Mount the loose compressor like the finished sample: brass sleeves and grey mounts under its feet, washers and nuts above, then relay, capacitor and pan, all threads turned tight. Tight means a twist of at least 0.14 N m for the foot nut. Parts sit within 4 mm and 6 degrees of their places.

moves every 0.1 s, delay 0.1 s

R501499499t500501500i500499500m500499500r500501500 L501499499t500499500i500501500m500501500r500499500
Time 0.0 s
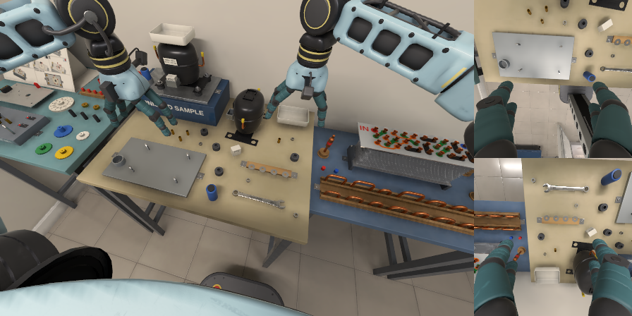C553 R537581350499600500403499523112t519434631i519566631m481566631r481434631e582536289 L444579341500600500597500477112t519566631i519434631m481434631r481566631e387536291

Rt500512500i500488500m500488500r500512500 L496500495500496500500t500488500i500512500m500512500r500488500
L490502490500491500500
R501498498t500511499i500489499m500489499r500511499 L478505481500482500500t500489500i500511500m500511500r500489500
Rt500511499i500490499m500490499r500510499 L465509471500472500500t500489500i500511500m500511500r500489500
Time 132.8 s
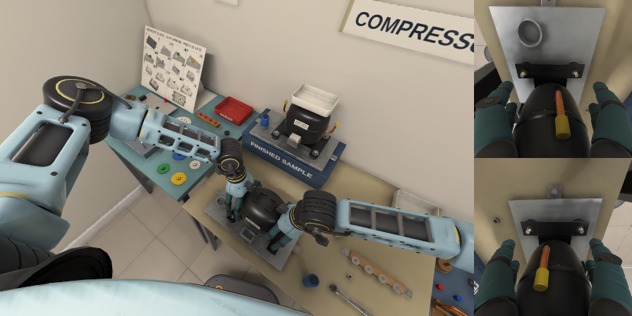C553 R533649300486598516437504422112t518434633i519564633m481562632r481436632e609579261 L506649322521597488561496579112t519566631i519434631m481434631r481566631e430556321

R500493498t501512499i500489499m500489499r500511499 L500494498t500488500i500512500m500512500r500488500
R500484499m500488500r500511500 L500485499r500487500
R500468499i500490499m500489499r500511499 L499470500t500490500i500511500m500511500r500488500e495482500
R501452499t500508499i500491499m500489499r500511499 L499454500t500490500i500511500m500510500r500489500
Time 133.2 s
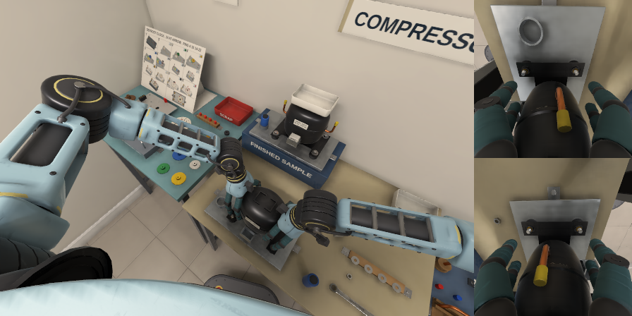C553 R533648300486598516437504422106t519439633i519562632m481560632r481440632e609578262 L506649322521597489561496579104t519559632i519440632m481440632r481560631e429555322

R511448495499494499500t500511500i500489500m500489499r500511499 L492444499500501501500t500489499i500511499m500499500r500489497
R527459490498482498500t500512497i500488498m500494498r500512492e522469483 L481441498500503502500t500490496i500511495r500489493
R543479486497471497500t500511490i500488492m500503501r500515486 L465448498501506503500t500489488i500512488r500486486
R554501483497464496500t500516483i500486486m500506501r500516483 L450461499502508504500t500484482i500516482r500484483
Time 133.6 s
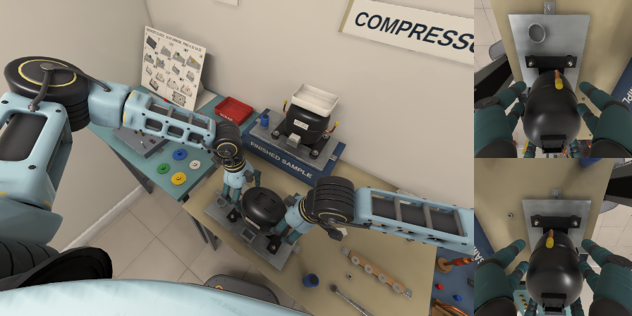C553 R535635300486598516440504420081t519452631i519549631m481547631r481454630e614571260 L505635322521597489561496579076t519546631i519453631m481446631r481546630e424546320

R560518480497461496500t500514484i500485483r500513486 L440473499502510504500t500486485i500514485r500487486
R562526479498460495500t499511488i500488486r500509490 L434481499502511505500t500490490i500510489r500491490
R562530479499460495500t500509493i500491490r500508494 L431485498502511505500t500492494i500509493r500491494e449495466
R562531479499460494500t500509497i500491494r500509497 L430487498503511505500t500492497i500508496r500491497
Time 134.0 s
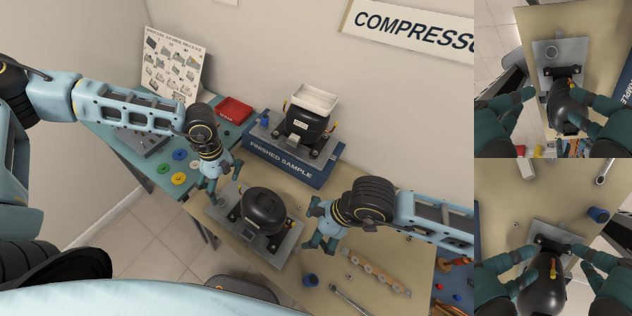C553 R551635294485599507474503403045t519471614i519532617m481552631r481472613e622565246 L490623322517598490567496574041t519528613i519471614m481444631r481529613e408541313

R562531479500460494500t500503499i500491497r500503499 L430487499503511505500t500491499i500509498r500490499
R563531479500459494500t500501499i500500499m500498500r500501499 L430488498503511505500t500495499i500506499r500494499
R563531479501459494500t500505497i500495497m500482501r500508496 L430488498503511506500t500496500i500505500r500495500
R563531479502459494500t500503500i500497500m500496500r500503500 L429488498504511506500t500498499i500503498m500507501r500497498
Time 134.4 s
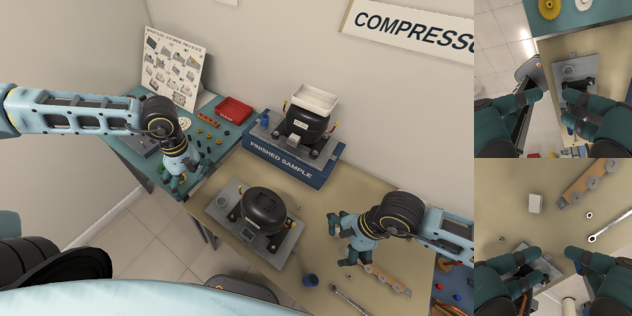C553 R574646287490599500523502403027t519479609i519521609m481552631r481479609e625562233 L465618323511599492577497564020t519517609i519481609m481444631r481517609e391542300

R562531478502459494500t500502501m500490490 L429487498504511506500t500493495i500510493m500526501r500490493
R562531478503460494500m500488483 L429487498504511505500t500499500i500502500m500509499r500499500
R554530481503465495500m500485482 L430488499504511505500m500507493r500502502
R539529486502475496500m500489486 L430488499504511505500m500511481
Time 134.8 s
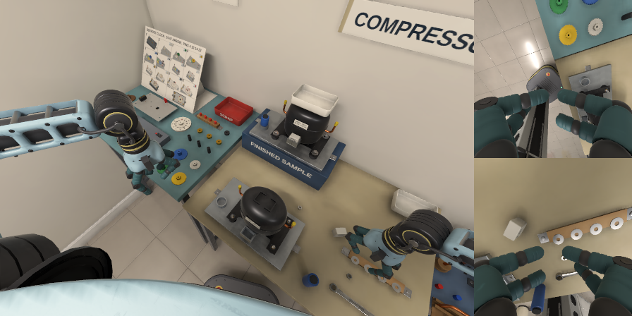C553 R594656281496600499563501422021t519482609i519519609m481538625r481482609e625559225 L443614323505600496584498554008t519512606i519488606m481459633r481511606e379550281

R524523492502484497500m500492491 L439493498503509505500m500513482
R511515495m500492495 L454502498502507504500m500511486
Rm500491497 L471508498m500508490
Rt500505496i500491495m500493497r500508495 L485508499m500508494
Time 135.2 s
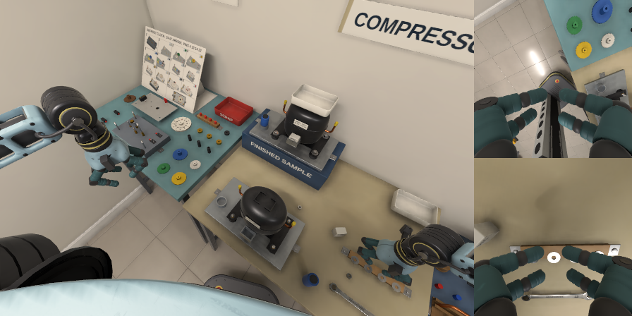C553 R604664278499600500578501438021t519482609i519519609m481526611r481482609e625560223 L425611324502600500589499546013t519515609i519486609m481469616r481515609e375557265

Rt500501500i500499500m500496499r500501500 Lm500508496
Rt500499501i500501501m500498500r500499501 Lm500510499
Lt500496497i500507496m500505497r500493496
Lt500501500i500499500m500505500r500500501
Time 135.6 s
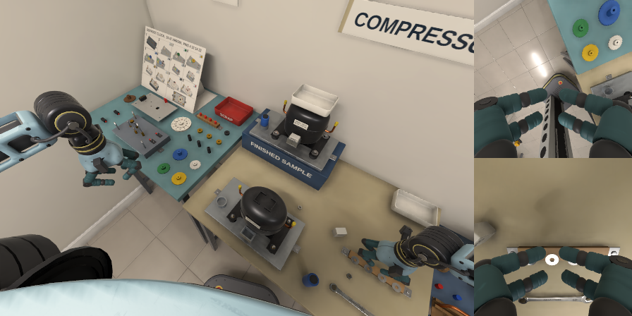C553 R605665277500600500580500439016t519483608i519516608m481519608r481484608e625560223 L420613323500600500590500544013t519515609i519485609m481480609r481515609e375558262

Lt500501501i500498501r500501501
Rr500499500
hold
R499500500 L499500499
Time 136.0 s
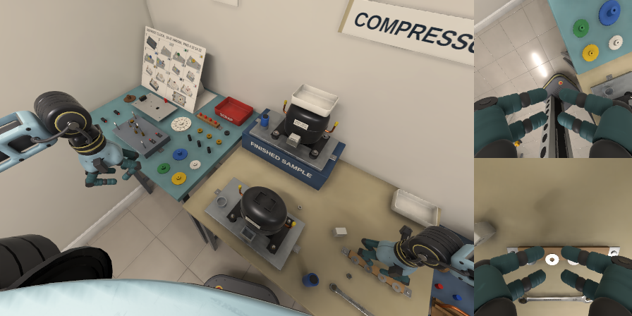C553 R605665277500600500579500439019t519482609i519518609m481518609r481482609e625560223 L420613323500600500590500544014t519515609i519485609m481485609r481515609e375558262

hold
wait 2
R499509499
R498518500
R498523500
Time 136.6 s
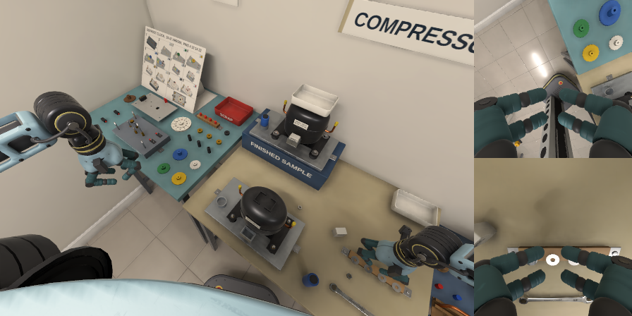C553 R604666277500600500579500439019t519482609i519518609m481518609r481482609e625560224 L420614323500600500590500544014t519515609i519485609m481485609r481515609e375558262

R499521500 L500500500
R499514499
R500508499
hold
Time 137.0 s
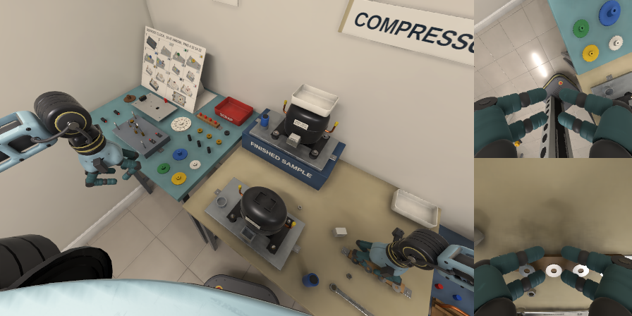C553 R604672278500600500579500439019t519482609i519518609m481518609r481482609e625563227 L420614323500600500590500544014t519515609i519485609m481485609r481515609e374558262

hold
R500500499 L500499499
hold
Rt500505500i500495500m500495501r500505501
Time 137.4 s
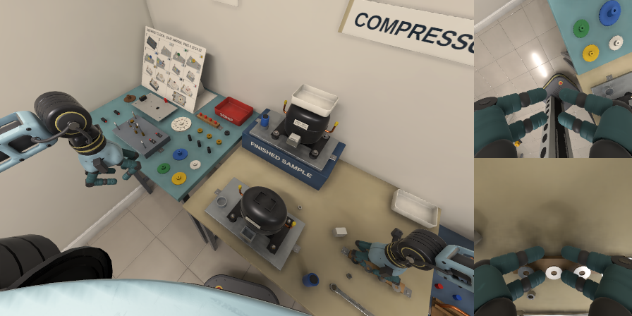C553 R604673278500600500579500439019t519482609i519518609m481518609r481482609e625564228 L420614324500600500590500544014t519515609i519485609m481485609r481515609e375558262

hold
Rt500505500i500495500m500495500r500505500
Rt500505500i500495500m500495500r500505500
Rt500505500i500495500m500500499r500500499
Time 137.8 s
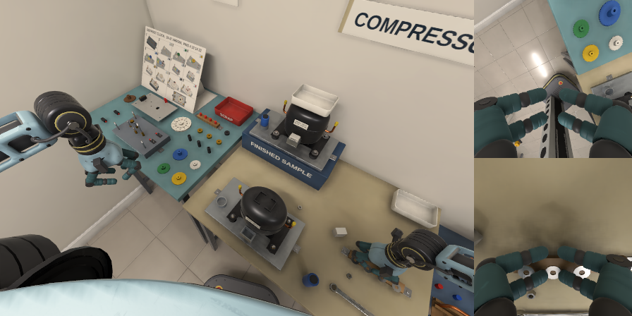C553 R604673278500600500579500439009t519487609i519513609m481515610r481485610e625564228 L420614324500600500590500544014t519515609i519485609m481485609r481515609e375558262

Rt500505500i500495500
Rt500505500i500495500m500500499r500500499
Rt500501500i500499500m500499500r500501500
Rt500500499i500498498m500497499r500503499
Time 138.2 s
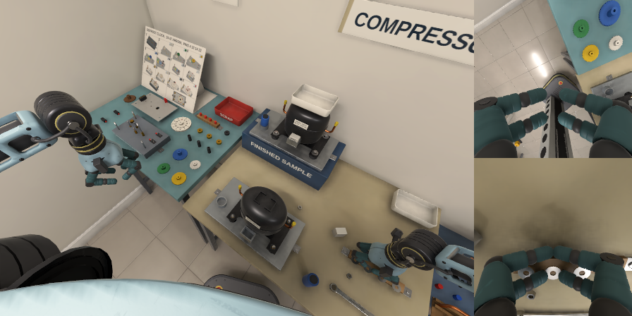C553 R604673278500600500579500439000t519493609i519508609m481515609r481485609e625564228 L420614324500600500590500544014t519515609i519485609m481485609r481515609e375558262

Ri500499498
R500499499t500501498i500497497m500495498r500505498
R499492500
R496484502500501500500
R483479510500504500500i500500499m500497498r500503498e501494505
R467478518500508500500i500500499
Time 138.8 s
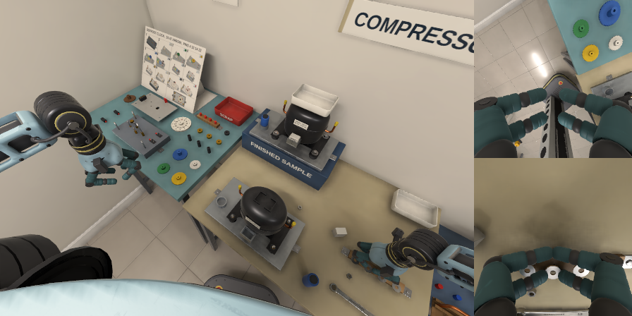C553 R604671278500600500579500439000t519493608i519506608m481514609r481485610e625563227 L420614324500600500590500544014t519515609i519485609m481485609r481515609e374558262

R454482526500511500500i500500499
R447486530500513500500i500499500
R443489532500514500500i500499500
R442491532500515500500
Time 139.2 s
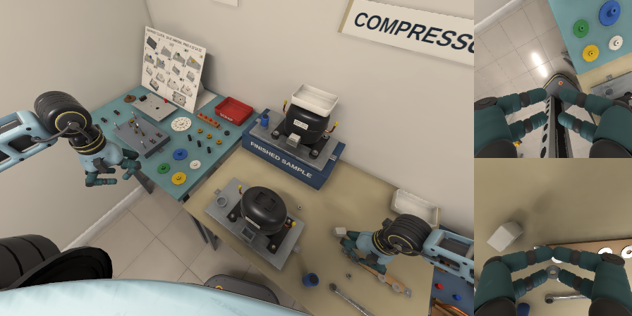C553 R592665285500600500573500431000t519493608i519507608m481515609r481485609e624564233 L420614324500600500590500544014t519515609i519485609m481485609r481515609e375558262

R441491532500515500500
R442491533500514500500
R441491533500514500500
R442491533500514500500e472516549
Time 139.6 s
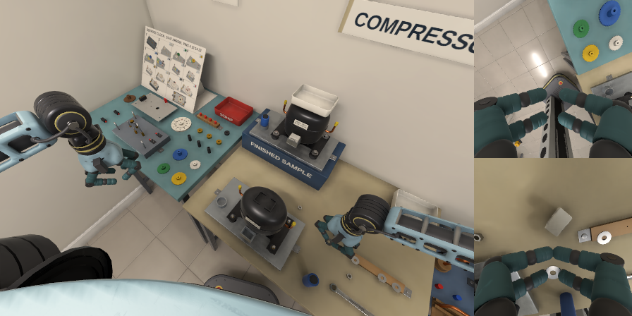C553 R576663294500600500562500422000t519493608i519507608m481514609r481485609e620571248 L420614323500600500590500544014t519515609i519485609m481485609r481515609e375558262

R442492532501514501500
R446493531501513501500
R457499524501511500500
R470505516
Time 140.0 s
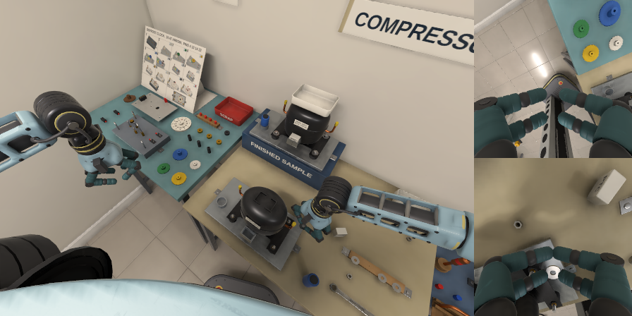C553 R555660306500600500548500412000t519493608i519507608m481514609r481485609e611576262 L420614323500600500590500544014t519515609i519485609m481485609r481515609e375558262

R484507508501504500500
hold
hold
hold
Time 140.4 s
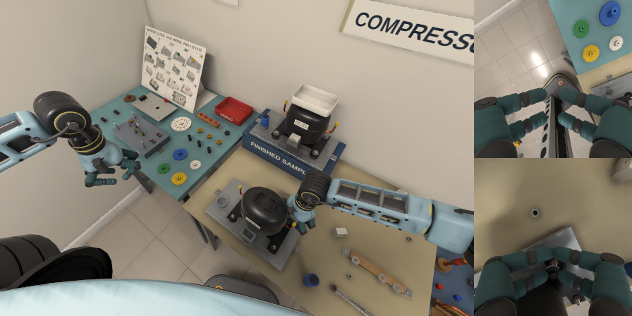C553 R548661311500600500542500409000t519493608i519507608m481514609r481485609e605579268 L420614323500600500590500544014t519515609i519485609m481485609r481515609e375558261

hold
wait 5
R502502497
R503505496
R503507496
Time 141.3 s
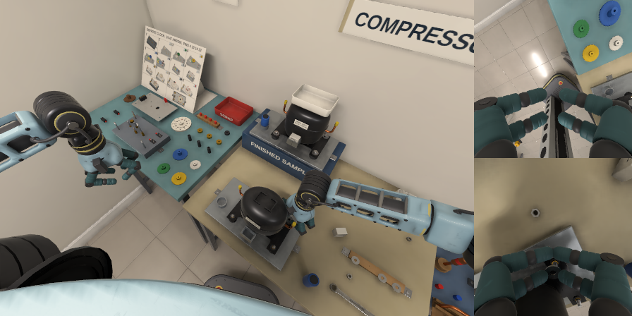C553 R548662311500600500542500409000t519493608i519507608m481514609r481485609e605579268 L420613323500600500590500544014t519515609i519485609m481485609r481515609e375558262

R502508498
R501506499
hold
hold
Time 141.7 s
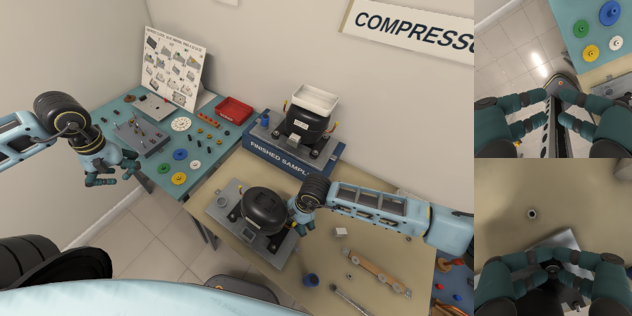C553 R548664310500600500542500409000t519493608i519507608m481514609r481485609e605580267 L420613323500600500590500544014t519515609i519485609m481485609r481515609e375558262

hold
hold
R501503499
R501505499
R500505499
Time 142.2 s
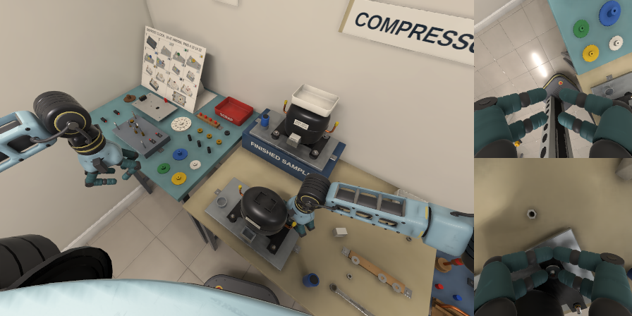C553 R548665310500600500542500409000t519493608i519507608m481514609r481485609e605580267 L420614323500600500590500544014t519515609i519485609m481485609r481515609e375558262

R500503499
hold
hold
hold
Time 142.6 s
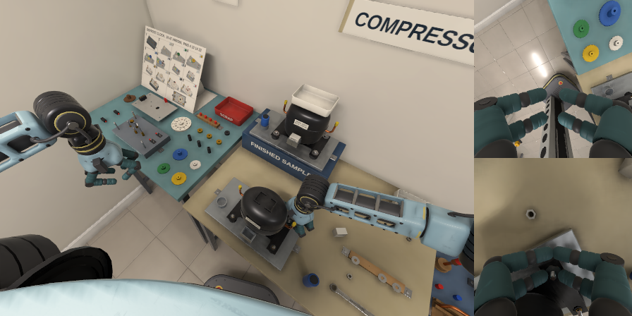C553 R548666310500600500542500409000t519493608i519507608m481514609r481485609e604581268 L420614323500600500590500544014t519515609i519485609m481485609r481515609e375558262

Rt500499500i500501500m500498498r500502498
R501499499t500495501i500505501m500500499r500500499
Rt500491501i500509501m500503500r500498500
Rt500490501i500510501r500497500
Rm500503500
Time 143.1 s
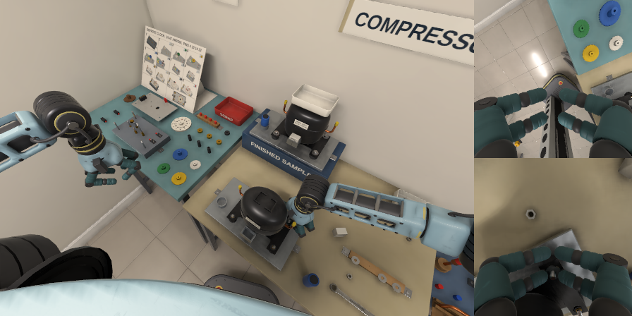C553 R548666310500600500542500409007t519488609i519511609m481515609r481485609e604581267 L420614323500600500590500544014t519515609i519485609m481485609r481515609e375558262

Rt500497500
hold
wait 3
R503496497
R506489495500499500500
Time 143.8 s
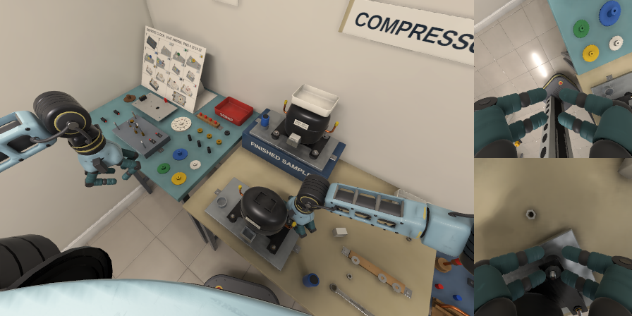C553 R548666310500600500542500409020t519482609i519518609m481518609r481482609e604581268 L420614323500600500590500544014t519515609i519485609m481485609r481515609e375558262

R518486488500496500500
R535489478500493500500
R550494469500489500500
R559497464499488501500
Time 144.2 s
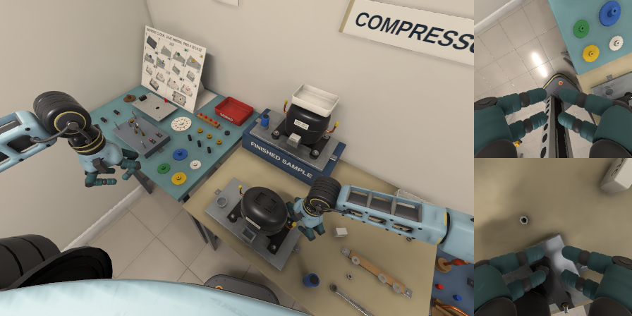C553 R555662306500600501546501411020t519482609i519518609m481518609r481482609e609578264 L420614323500600500590500544014t519515609i519485609m481485609r481515609e375558261

R562499462499487501500
R563499461499487500500
R563499461500486500500
R563499461500486500500
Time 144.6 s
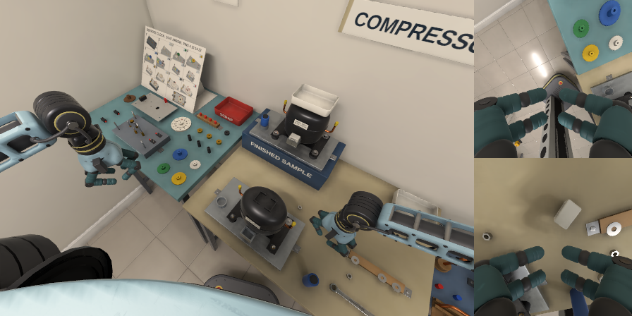C553 R572662296499600500557501418020t519482609i519518609m481518609r481482609e619571248 L420613323500600500590500544014t519515609i519485609m481485609r481515609e374558262

R564499461500486500500
R563499461500486499500
R563500461500487499500
R563500461500487499500
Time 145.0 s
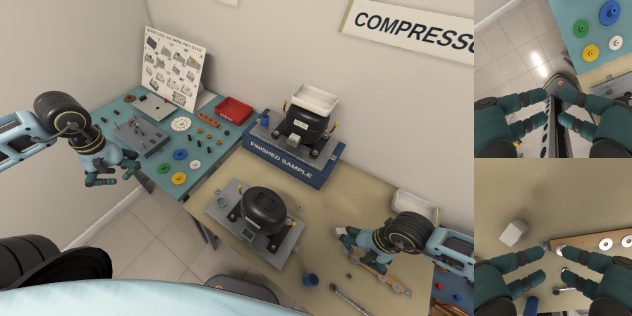C553 R592662284499600501569501428020t519482609i519518609m481518609r481482609e625563230 L420613323500600500590500544014t519515609i519485609m481485609r481515609e375558262

R555503466500488500500
R541509475500491500500
R525512484
R512509492500497499500
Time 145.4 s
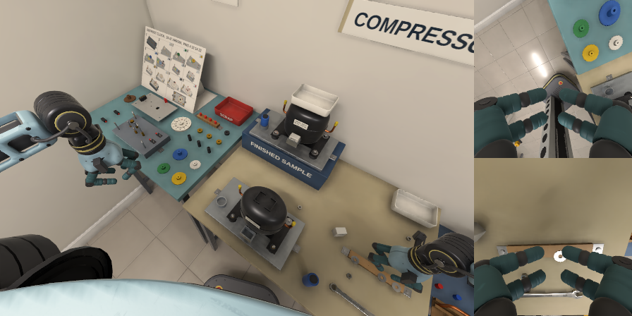C553 R611663273499600501578501438020t519482609i519518609m481518609r481482609e625557219 L420613324500600500590500544014t519515609i519485609m481485609r481515609e374558262

hold
hold
R500500499
hold
R500500499
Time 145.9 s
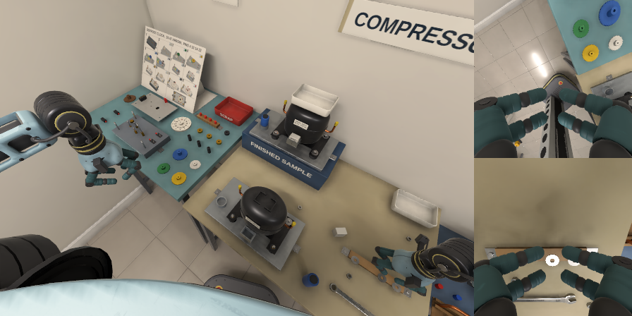C553 R613665271500600501579500439020t519482609i519518609m481518609r481482609e625557218 L420613324500600500590500544014t519515609i519485609m481485609r481515609e375558262

hold
hold
R499500499
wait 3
R498509500
R497517500
R498522500
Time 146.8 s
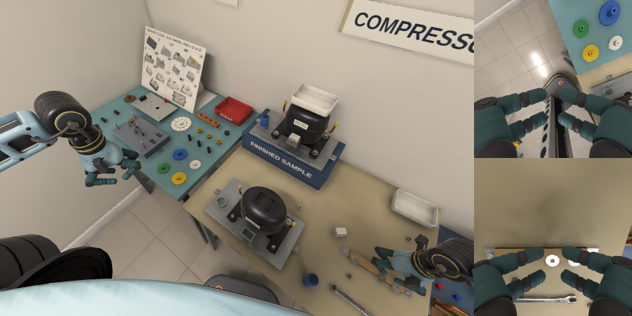C553 R612666271500600501579500439020t519482609i519518609m481518609r481482609e625557218 L420613324500600500590500544014t519515609i519485609m481485609r481515609e375558262

R499520499
R499514499500500500500
hold
hold
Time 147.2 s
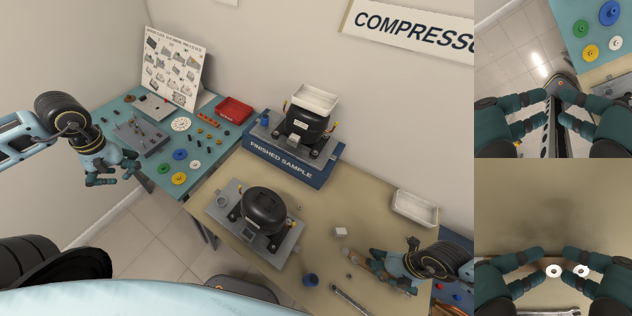C553 R612672272500600500579500439020t519482609i519518609m481518609r481482609e625560222 L420613324500600500590500544014t519515609i519485609m481485609r481515609e374558262

hold
hold
Rt500505501i500495500m500496501r500505501
Rt500505501
Rt500505500i500495500m500496501
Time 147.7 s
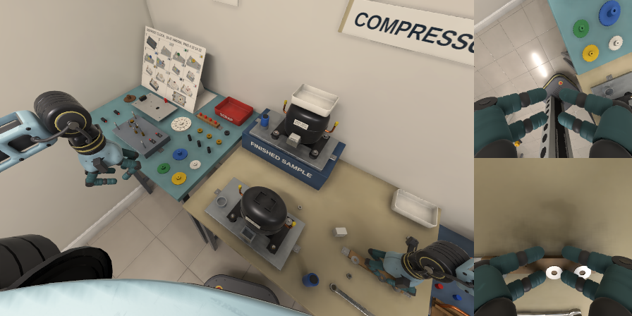C553 R612673272500600500579500439018t519483609i519518609m481517609r481483609e625561223 L420613324500600500590500544014t519515609i519485609m481485609r481515609e375558262

Rt500506499i500495500m500495500r500505500
Rt500506500i500495500m500500499r500500499
Rt500505500i500495500m500500499
Rt500505500i500495500r500500499
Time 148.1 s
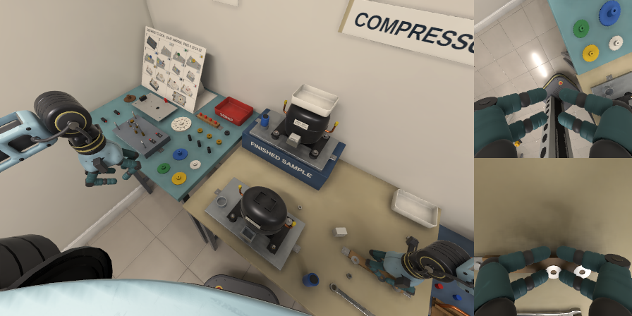C553 R612673272500600500579500439004t519491609i519511609m481515610r481486610e625561223 L420614324500600500590500544014t519515609i519485609m481485609r481515609e375558262

Ri500495500
Rt500501499i500499499m500499500r500501500
Ri500499498m500498499r500502499
R500499499
R500490499t500502499i500498498m500497499r500504499
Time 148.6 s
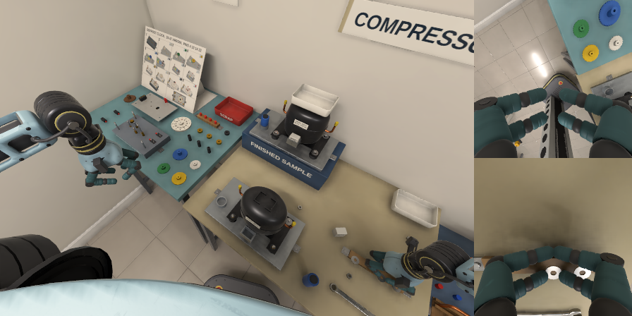C553 R612673272500600500579500439000t519494609i519508609m481515608r481486609e625561223 L420613324500600500590500544014t519515609i519485609m481485609r481515609e375558262

R497478500500502500500
R485466502500510500500i500498499
R469460503500521500500
R452468506500534500500r500503498
